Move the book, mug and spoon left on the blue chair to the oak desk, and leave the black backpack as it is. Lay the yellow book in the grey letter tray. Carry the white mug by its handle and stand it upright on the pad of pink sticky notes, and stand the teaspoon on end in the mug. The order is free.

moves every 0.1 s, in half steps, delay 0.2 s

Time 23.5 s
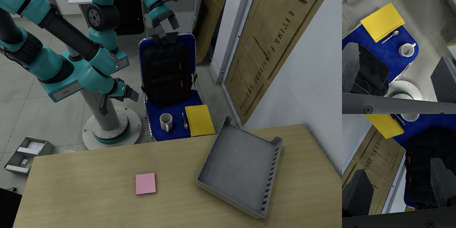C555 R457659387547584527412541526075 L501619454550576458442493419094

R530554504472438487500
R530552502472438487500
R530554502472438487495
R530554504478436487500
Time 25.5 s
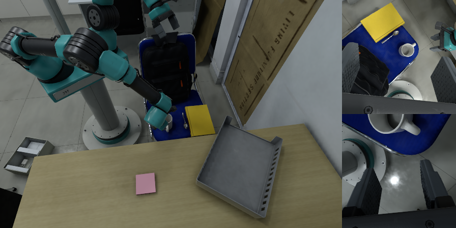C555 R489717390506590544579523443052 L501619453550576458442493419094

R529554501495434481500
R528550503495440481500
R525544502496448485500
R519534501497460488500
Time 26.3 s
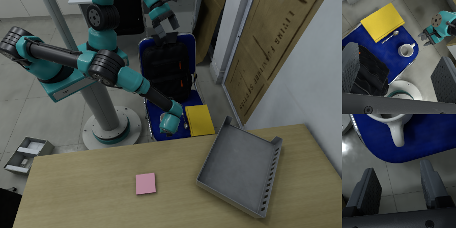C555 R498735391494592539599500514052 L501619453550576458442493419094

hold
R501502512
R502506524
R503512543
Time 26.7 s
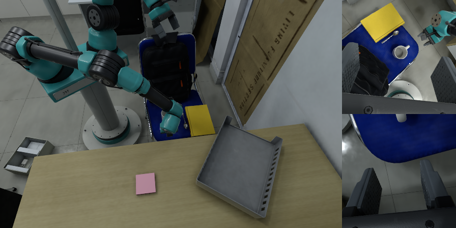C555 R498735391494592539599500514052 L501619453550576458442493419094

R504516555500500500497
R504526555
R502536547
R500544537499498498493
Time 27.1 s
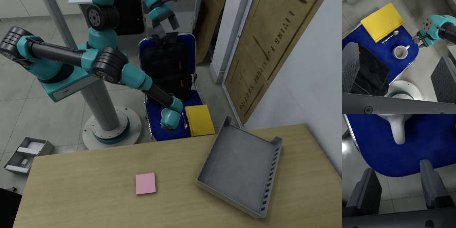C555 R499739402494592539599501514049 L501619453550576458442493419094

R498550530500498500485
R498550523
R497546519500502500496
R497534513
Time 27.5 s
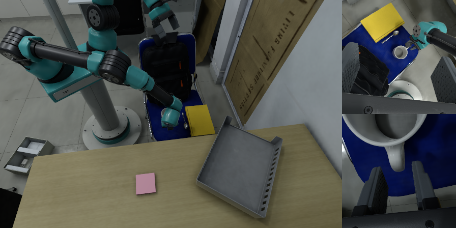C555 R499748409493592539599501515034 L501619453550576458442493419094

R500522508
R499512504
hold
R500500500
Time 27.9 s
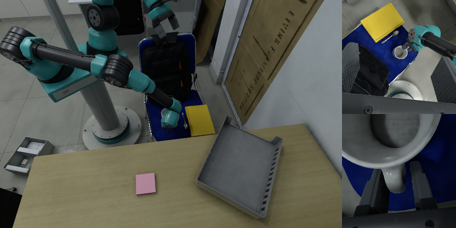C555 R499755411494592539599500514030 L501619453550576458442493419094

R500500500500500500470
hold
R500500500
hold
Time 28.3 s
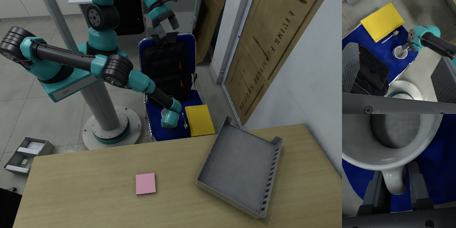C555 R498755411494592538599500514020 L501619453550576458442493419094

hold
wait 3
R500490500
R500476500
R500452500502504499500
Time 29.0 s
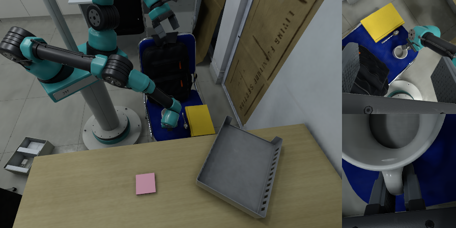C555 R499755411494592539599500514014 L501619453550576458442493419094

R498430499502510499500
R492410494502520499500
R489402489502528499500
R487398481502534501500
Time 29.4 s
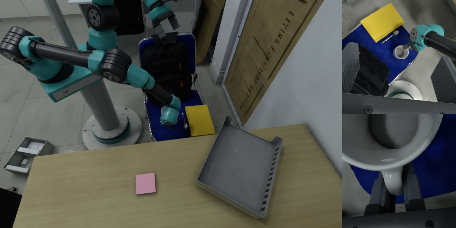C555 R498743411497592538600500509014 L501619453549576458442493419094

R482400472502536501500
R479404460502538501500
R479406452502538499500
R477414444502536499500
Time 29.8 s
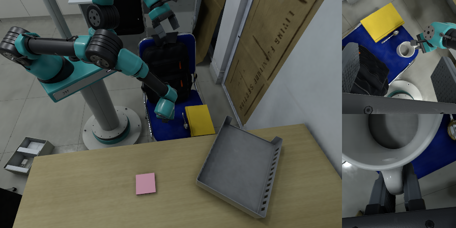C555 R495725407505592538599500487014 L501619453549576458442493419094

R475416436500538500500
R475422430501538502500
R475426428502538501500
R474430424502538499500
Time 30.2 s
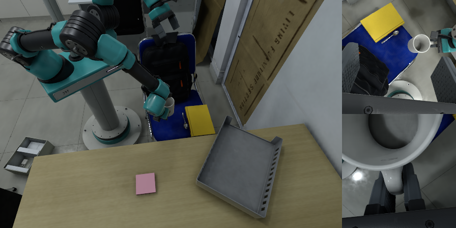C555 R490706395516592535591500459014 L501619453549576458442493419094

R473434420502538499500
R474438416502538499500
R473442414500538500500
R472444410500538500500
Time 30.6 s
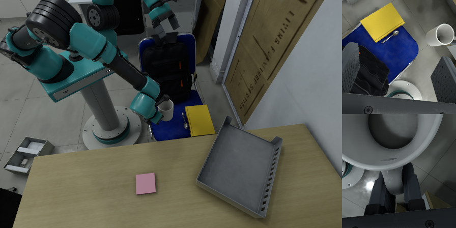C555 R485691379525592530575500434014 L501619453549576458442493419094

R472446408499538498500
R471452406499538498500
R471456406500536500500
R471460404502536499500
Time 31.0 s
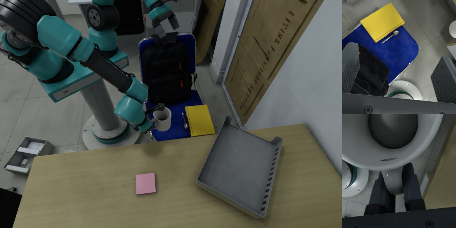C555 R479679360533592521553500415014 L501619453549576458442493419094

R470462402501538498500
R469468399499538498500
R471476400500538500500
R471486398500538500500
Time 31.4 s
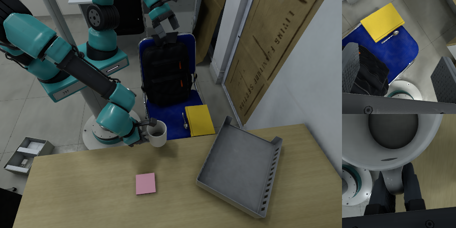C555 R472670339537592511528501404014 L501619453549576458442493419094

R470498400499538498500
R473516412499536498500
R479528429499532498500
R487530452499522498500
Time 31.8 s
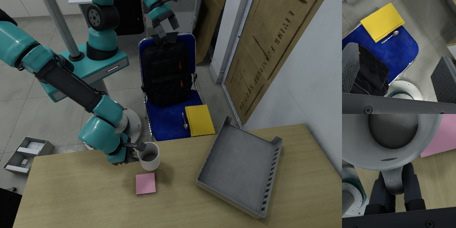C555 R466667317538592500499501400014 L501619453549576458442493419094

R493526473499514498500
R499516490
hold
hold
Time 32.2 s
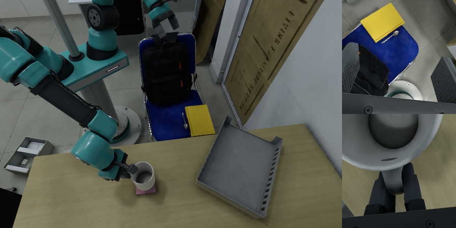C555 R462673305538592493481501402014 L501619454550576458442493419094

hold
R501508502
R501518502
R501522502
R501522502498500499500
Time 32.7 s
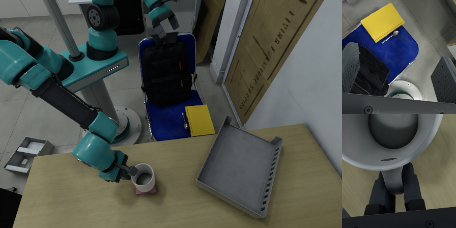C555 R462675305538592493480501402014 L501619453550576458442493419094

R500518500
R500510500
hold
hold
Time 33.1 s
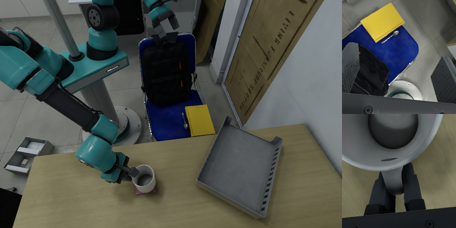C555 R462679305539592492480500402014 L501619453550576458442493419094

R500510500501500502520
R500508500501500502526
hold
R498498499500500500517
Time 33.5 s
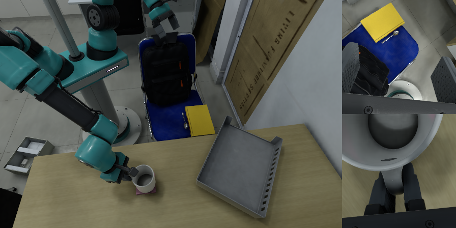C555 R462679305539592492480500402015 L501619454550576458442493419094

R490492501
R483486505500500500505
R467476507
R451468511501500502505
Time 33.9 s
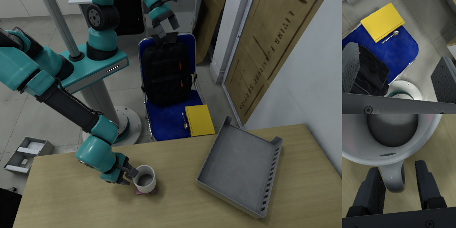C555 R462679305539592492480500402041 L501619453550576458442493419094

R439460512
R429458515500500500504
R420456517
R418456518500500500503
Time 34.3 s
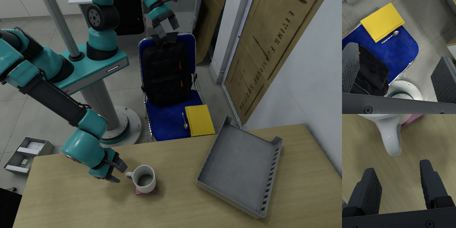C555 R452673307538592492480500402051 L501619453549576458442493419094

R420460517
R426462516
R445472512
R465482507
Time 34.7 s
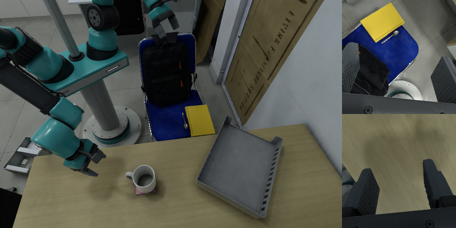C555 R432662311539592492480500402058 L501619453549576458442493419094

R483492505
hold
hold
hold
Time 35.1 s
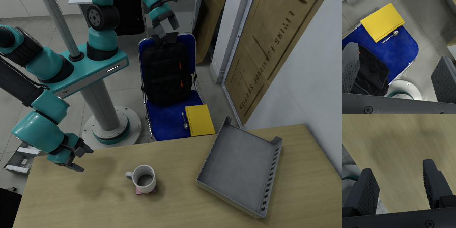C555 R426659313538592492480500402058 L501619453549576458442493419094

L501516498504502501500
L505534495509506502491
L511562489514512505500
L515588486520518507484
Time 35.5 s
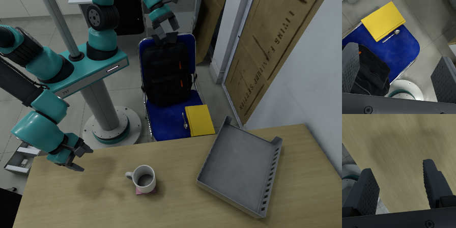C555 R426659313538592492480500402058 L501621453549577459441495420094

L518610483525522508500
L518616483526524505491
L518620483524524504500
L520618482522524505492
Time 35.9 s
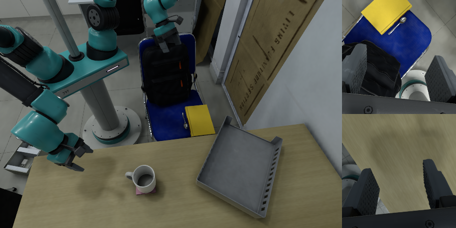C555 R426659313538592492480500402058 L504641450539585465430503429072

L520620480519524503500
L520618480517524502491
L519620478515524500500
L522618480513524501492
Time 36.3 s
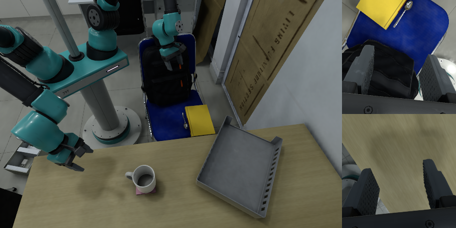C555 R426659313538592492480500402058 L508667446531591472418511444056

L522618480510522499500
L522614482506520498491
L521616478504520499500
L521616478502518499492
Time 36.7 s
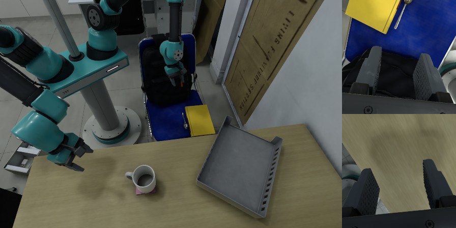C555 R426659313538592492480500402058 L513693442526593475409514460039

L521618478498518499500
L523618479495516497494
L523616477493514498500
L523610477491512498500
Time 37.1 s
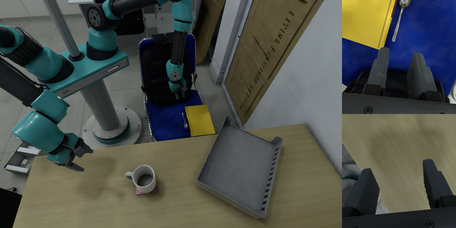C555 R426659313538592492480500402058 L517719437522593472405514474022

L522608480491512498500
L520592482491510498500
L515570488491506498500
L510542491494504500500
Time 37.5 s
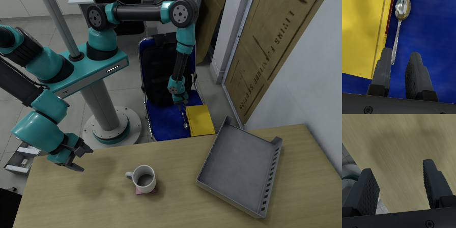C555 R426659313538592492480500402058 L522743433520591464403514482021

L507518496
L504504499
hold
hold
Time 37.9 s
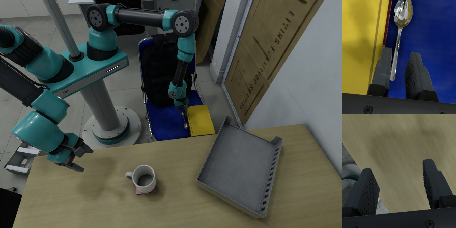C555 R426659313538592492480500402058 L523751431519590461402513484021

L500502500
L502506501
L503508503
L501510502
L501510502
L501512502
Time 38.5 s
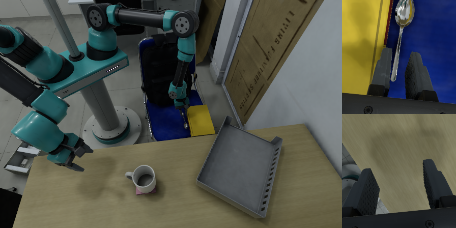C555 R426659313538592492480500402058 L524752431519590461402513484021

L500510500
L500510500
L500510500
L500512500
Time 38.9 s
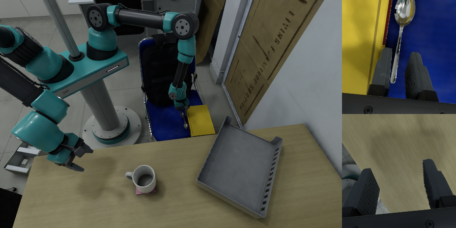C555 R426659313538592492480500402058 L524754431519590461402513484021

L500510500
L500510500
L500510500
L500512500
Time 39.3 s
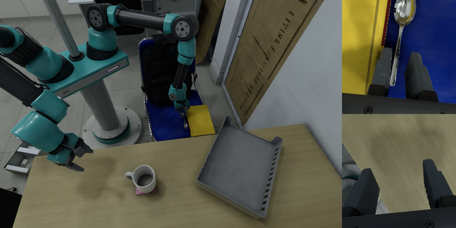C555 R426659313538592492480500402058 L524757431519590461402513484021

L500510500
L500510500
L500510500
L500512500
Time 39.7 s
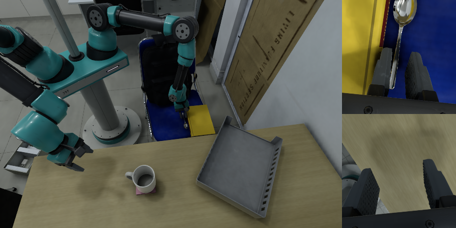C555 R426659313538592492480500402058 L524759431519590461402513484021

L500512500
L500510500
L500510500
L500500500
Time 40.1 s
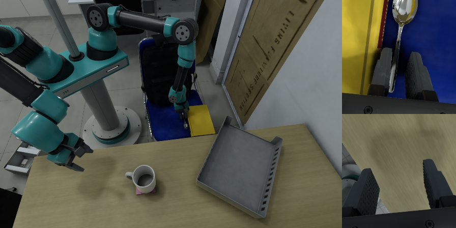C555 R426659313538592492480500402058 L524761431519590461402513484021

hold
hold
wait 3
L500502500498500507493
L502504499497500513500
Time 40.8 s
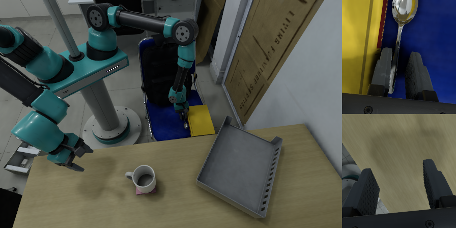C555 R426659313538592492480500402058 L524762431519590461402513484021

L502504499496500518500
L502504499496500518486
L501504502499500511500
hold
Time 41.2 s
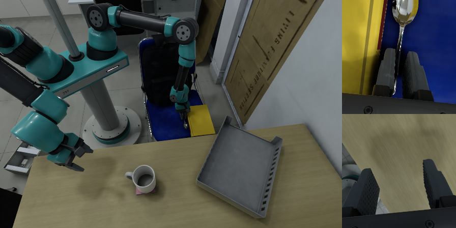C555 R426659313538592492480500402058 L524762431509591458401503484010

hold
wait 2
L498492501
L498480499
L498458492499504498500
